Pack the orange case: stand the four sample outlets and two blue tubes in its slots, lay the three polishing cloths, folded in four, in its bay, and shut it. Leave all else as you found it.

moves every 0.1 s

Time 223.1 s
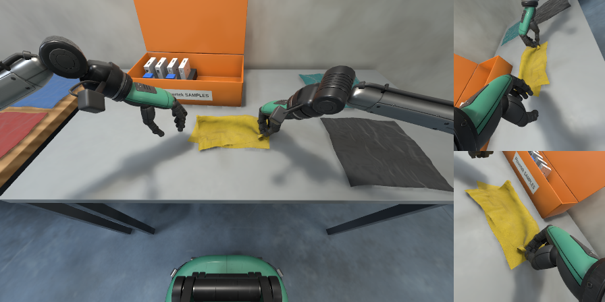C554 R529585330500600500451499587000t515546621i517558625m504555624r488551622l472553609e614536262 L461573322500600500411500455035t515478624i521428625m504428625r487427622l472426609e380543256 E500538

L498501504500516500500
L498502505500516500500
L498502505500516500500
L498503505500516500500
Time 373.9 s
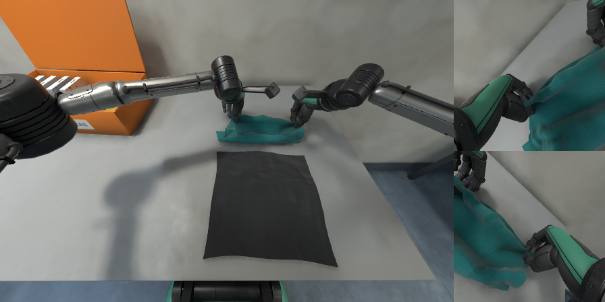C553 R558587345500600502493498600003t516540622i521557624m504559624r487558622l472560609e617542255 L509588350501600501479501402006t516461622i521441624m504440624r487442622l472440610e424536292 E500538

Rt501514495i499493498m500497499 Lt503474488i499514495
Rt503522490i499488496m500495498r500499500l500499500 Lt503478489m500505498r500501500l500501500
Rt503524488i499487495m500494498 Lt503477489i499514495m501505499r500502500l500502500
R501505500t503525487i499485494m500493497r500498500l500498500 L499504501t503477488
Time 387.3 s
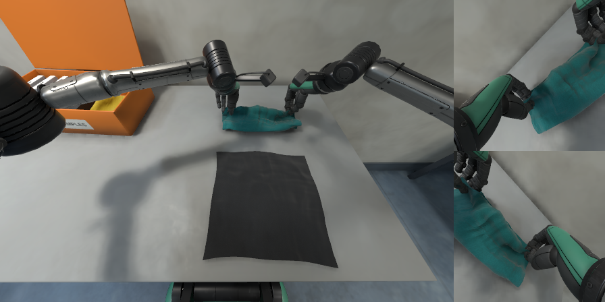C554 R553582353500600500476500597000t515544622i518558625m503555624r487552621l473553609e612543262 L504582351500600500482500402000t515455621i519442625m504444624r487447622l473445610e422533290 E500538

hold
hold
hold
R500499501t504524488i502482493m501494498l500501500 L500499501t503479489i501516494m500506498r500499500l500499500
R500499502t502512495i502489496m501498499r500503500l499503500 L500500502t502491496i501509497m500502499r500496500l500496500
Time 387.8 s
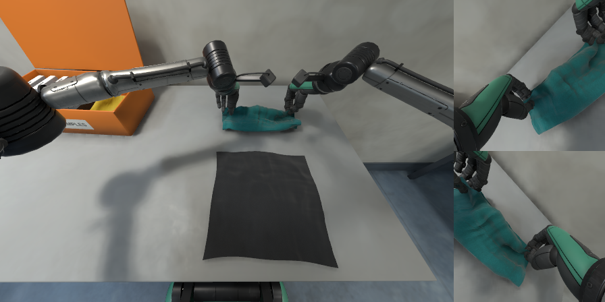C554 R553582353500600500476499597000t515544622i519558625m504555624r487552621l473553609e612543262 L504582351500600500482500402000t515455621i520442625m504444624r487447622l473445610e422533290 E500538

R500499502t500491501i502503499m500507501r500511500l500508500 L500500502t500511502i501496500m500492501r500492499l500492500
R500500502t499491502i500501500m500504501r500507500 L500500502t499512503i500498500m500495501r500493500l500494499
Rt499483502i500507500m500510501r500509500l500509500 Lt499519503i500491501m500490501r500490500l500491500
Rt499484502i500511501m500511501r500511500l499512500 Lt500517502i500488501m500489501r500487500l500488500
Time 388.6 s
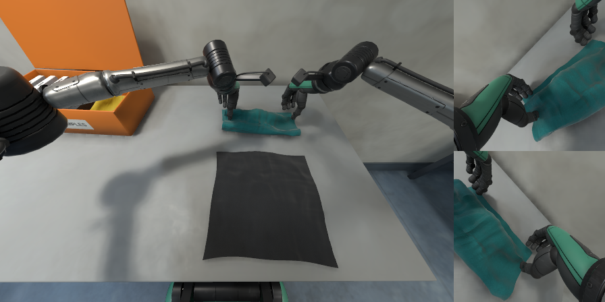C554 R553582354500600500476499597039t515520624i521574625m504574625r487574621l472576609e612543263 L504582352500600500482500402039t515480624i521426625m504426626r487426621l472424609e422534291 E500538

hold
hold
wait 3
R500498500 L500494500
R500495500r500501500 L500489500
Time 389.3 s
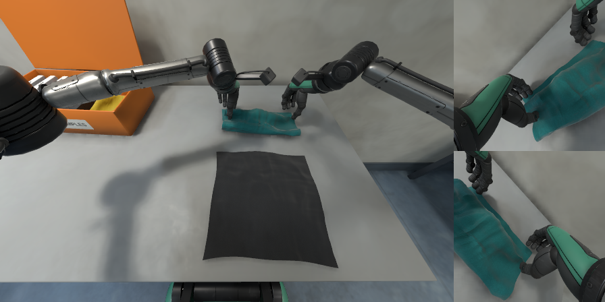C554 R553582354500600500476499597040t515519624i521574625m504574625r487574621l472577609e612543263 L504581352500600500482500402040t515481624i521426625m504426626r487425621l473423609e422533291 E500538

R499492500 L500481500
R499490500500499500500 L500476499t500501500i500499500m500499500r500499500l500499500
R500488500 L500473499500502500500
R501486499t500499500i500501500m500501500l500501500 L500475499500506500500e497487499
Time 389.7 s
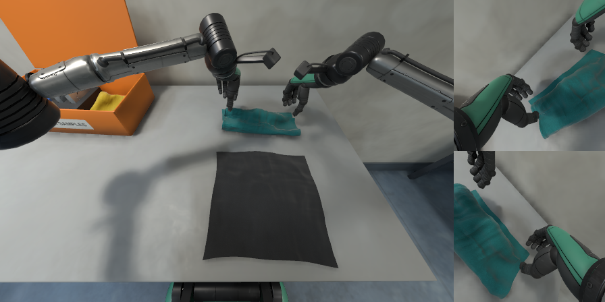C554 R553578354499600500476499597040t515519624i521574625m504574625r487575621l472577609e612542263 L504573352501600500481500402041t515481624i521425625m504425626r487425621l473423609e422530291 E500538

R500486499 L499483498500510500500
R500486499 L499489497500514500500t500501500m500499500r500499500l500499500
R501486500 L500495496500516500500
R502486500 L500497497499517500500
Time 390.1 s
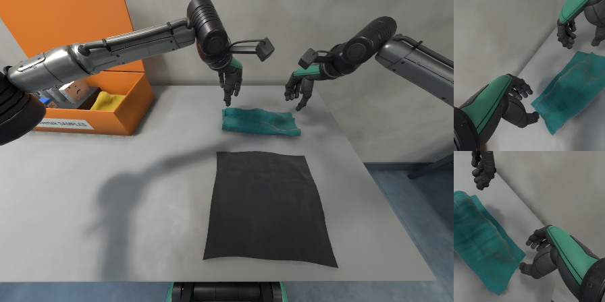C554 R554572354500600501475499597042t515518624i521575625m504575625r487575621l472578609e612540264 L504568351500600500461500408043t515482624i521425625m504424626r487424621l473422609e419528290 E500538

R503488499 L500499497499517500500
R505490497 L499498497500517500500i500499500
R507492496500498500500 L499498496500516500500
R509493496500497500500 L500498496500516500500
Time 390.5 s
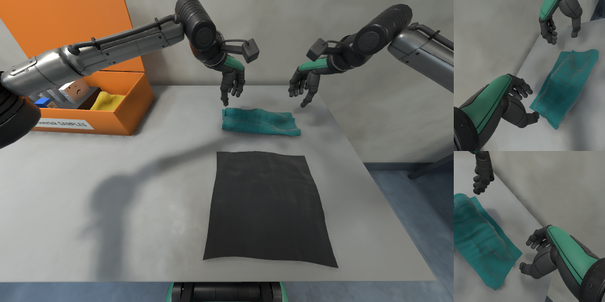C554 R556568353500600501474499597042t515518624i521575625m504575625r487575621l472578609e612539263 L504567350500600500441500419043t515482624i521424625m504424626r487424621l473422609e416530289 E500538

R510495495500496500500 L500498497500517500500
R512496494500496500500 L500498497500517500500t500501500r500499500l500499500
R512497494500496500500e507494490 L499498496499517500500e497501499
R513497494499496500500 L499498496499516500500e498501499
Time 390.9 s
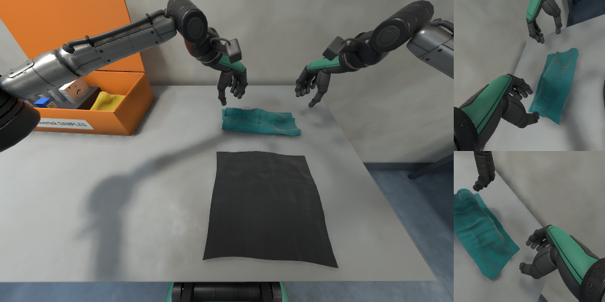C554 R560567351500600501469499595042t515518624i521575625m504575625r487575621l472578609e615538259 L504567348500600500425500433044t515483624i521424625m504424626r487423621l473421610e415531288 E500538

R512497494499496500500 L499497497500516500500e500502500
R513497494500496500500 L500498496500517500500i500499500m500499500
R513497494500496500500 L500499497500517500500
R513497494500497500500 L500498496500517500500
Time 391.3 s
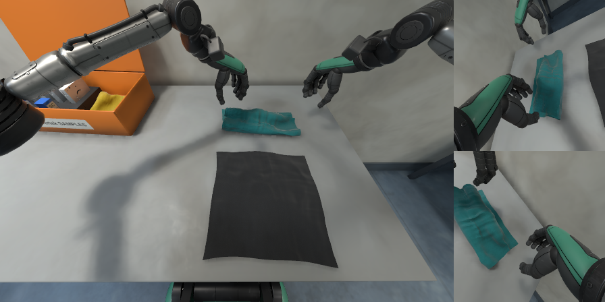C554 R566566348500600500463500593042t515518624i521575625m504575625r487575621l472578609e618537255 L504566347500600500411500455045t515483624i521423625m504423626r487423621l473421609e415532288 E500538

R513498494500497500500 L500498497499516500500
R513498494500496500500 L500498496499516500500t500501500r500499500l500499500
R511498494500496500500 L500499497500515500500
R510497495500497500500 L500498497500513500500
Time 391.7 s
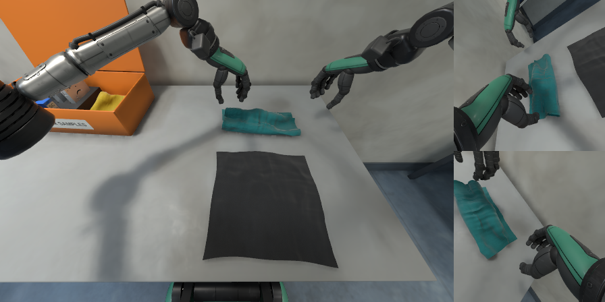C554 R570565346500600500459500591042t515518624i521575625m504575625r487575621l472578609e620536251 L504565346500600500403500476046t515483624i521423625m504423626r487422621l473420610e417534289 E500538

R507498497 L500498498500509500500
R505499498499499500500 L499499498500506500500
L499499499500503500500
L500499500
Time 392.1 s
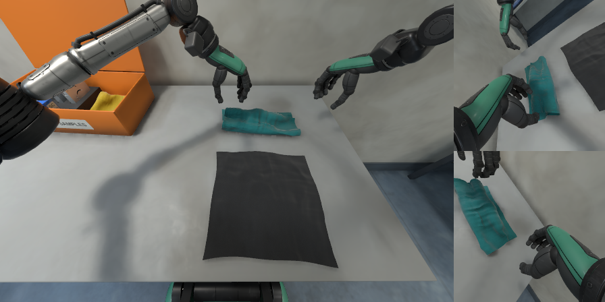C554 R572565345500600500458500591042t515518624i521575625m504575625r487575621l472578609e620536250 L503565345500600500401500483046t515484624i521423625m504423626r487422621l473420610e419534289 E500538

hold
hold
R500499499
L501501500r500501500l500501500
L503502500500501500500
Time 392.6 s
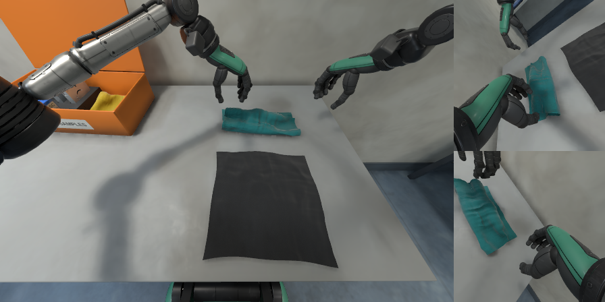C554 R572565345500600500458500591042t515518624i521575625m504575625r487575621l472578609e620536250 L504565346500600500401500483046t515484624i521423625m504423626r487422621l473421610e419534290 E500538

L506503500500502500500
R500500500 L510505500500504500500e508499503
L514507500500505500500r500499500l500499500e512499504
L517508501500506500500
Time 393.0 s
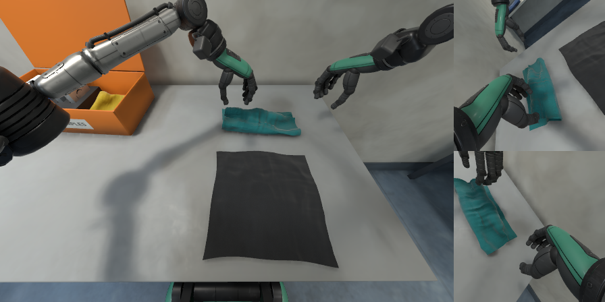C554 R572565345500600500458501591042t515518624i521575625m504575625r487575621l472578609e620536250 L508567345500600500401500489046t515484624i521423625m504423626r487422621l473421610e422534291 E500538

L518508502500506499500
L519509501500506499500
L519509501500506500500i500499500m500499499
L519509501501507500500
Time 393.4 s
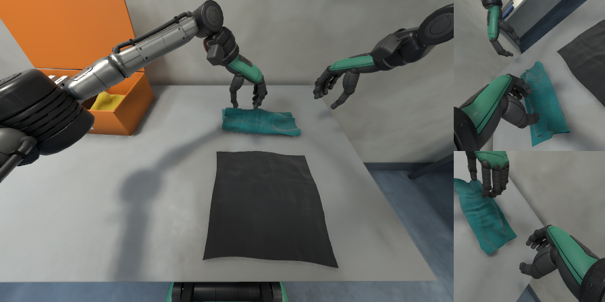C554 R572565345500600500458500591042t515518624i521575625m504575625r487575621l472578609e620536250 L516571346500600499400500498046t515484624i521423625m504423625r487422621l473420610e430536292 E500538

L519509501501507500500m500499500l500499500
L519509501500507499500
L518508501500506500500
L515508501500505500500
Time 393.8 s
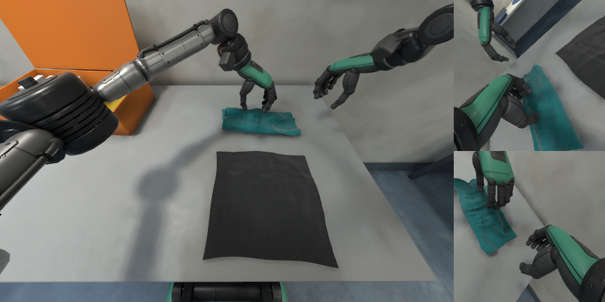C554 R572565345500600500458501591042t515518624i521575625m504575625r487575621l472578609e620536250 L524575346501600500400501507047t515484624i521422625m504422625r487422621l473419610e440537293 E500538

L512506500501504500500t500501500r500499500
L508504500
L505502500500502500500
L502501500500501500500
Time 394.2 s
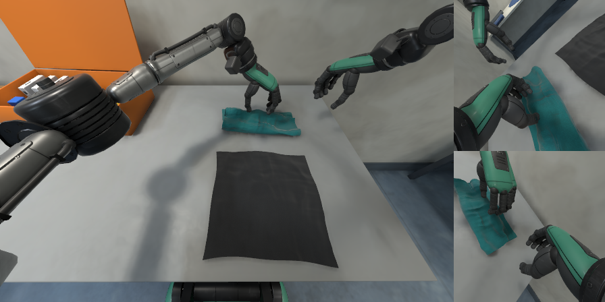C554 R572565345500600500458500591042t515518624i521575625m504575625r487575621l472578609e620536250 L526576347501600500401501510047t514484624i521422625m504422625r487421621l473419610e445538293 E500538

hold
hold
hold
L500501500
L500503500
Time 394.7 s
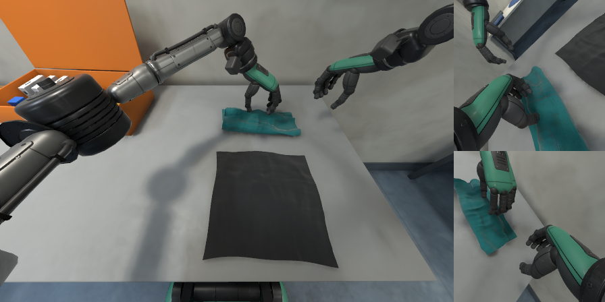C554 R572565345500600500458500591042t515518624i521575625m504575625r487575621l472578609e620536250 L527577347501600500401501511047t514484624i521422625m504422625r487421621l473419610e445538293 E500538

L501506500
L501508499
L501509499
L500509499
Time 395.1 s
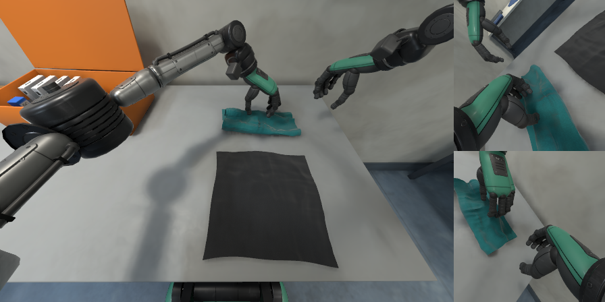C554 R572565345500600500458500591042t515518624i521575625m504575625r487575621l472578609e620536250 L527580346501600500401501511047t514484624i521422625m504422625r487421621l473419610e445539293 E500538

L501509500
L501508500
L501507499
L500505499
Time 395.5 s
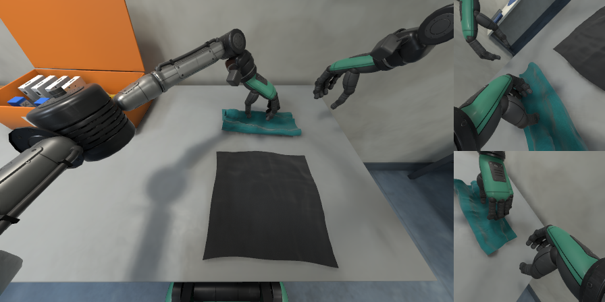C554 R572565345500600500458500591042t515518624i521575625m504575625r487575621l472578609e620536250 L527583346501600500401501511047t514484624i521422625m504422625r487421621l473419610e445541293 E500538

hold
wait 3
L500500500
L500502500
L500503500
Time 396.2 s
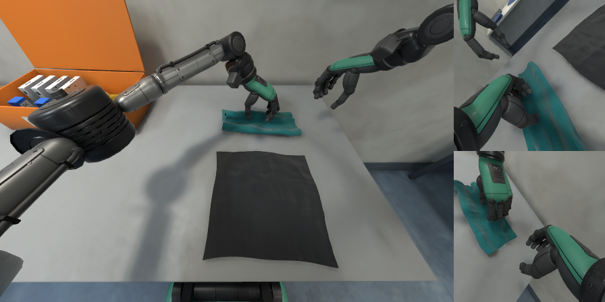C554 R572565345500600500458500591042t515518624i521575625m504575625r487575621l472578609e620536250 L527584346501600500401501511047t514484624i521422625m504422625r487421621l473419610e445542293 E500538

L500504500
L500504499
L500504499
L500504500
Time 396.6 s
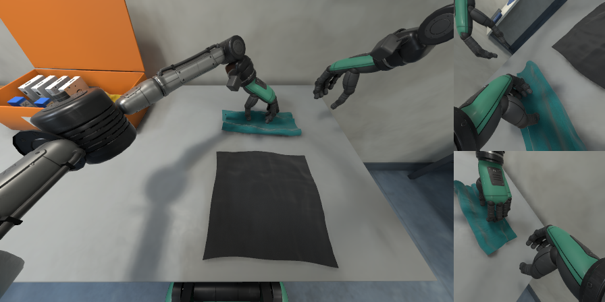C554 R572565345500600500458500591042t515518624i521575625m504575625r487575621l472578609e620536250 L527586346501600500401501511047t514484624i521422625m504422625r487421621l473419610e445542293 E500538

L500504500
L500504500
L500503500
L500504500i500499500
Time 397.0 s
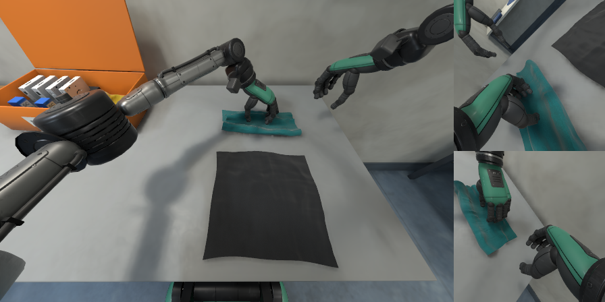C554 R572565345500600500458500591042t515518624i521575625m504575625r487575621l472578609e620536250 L528587347501600500401501511047t514484624i521422625m504422625r487421621l473419610e446543293 E500538

hold
Lm501499500
Lt501500500
Li500498500m500498500
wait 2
Lm500499501
Li499498501
Lt501495500i500501501m500500501r500504500l500504500
Lt501484497i500508499m500503499r500506500l500506500
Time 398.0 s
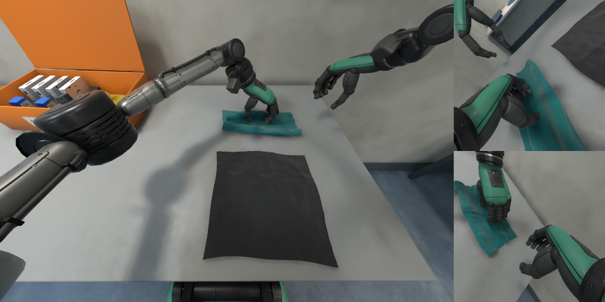C554 R572565345500600500458500591042t515518624i521575625m504575625r487575621l472578609e620536250 L528587347502600500401502511047t515484624i521423625m504422625r487422621l473420610e446543293 E500538

Lt502473494i500514498m500507499
Lt501479495m500507499r500505500l500504500
Lt501491498m500506500r500505500l500505500
L499503500t500502502m500504500r500507500l500507500
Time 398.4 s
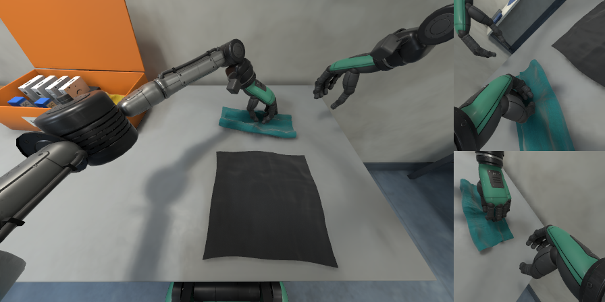C554 R572565345500600500458500591042t515518624i521575625m504575625r487575621l472578609e620536250 L528587347502600500401502510012t517460619i521435624m504430624r487429621l473427610e446543293 E500538

L499504500t499506503i500501501r500506500l500506500
Lt499507503i500499501m500501501r500505500l500504500
Lr500503500l500503500
Lt500504501r500503500l500503500
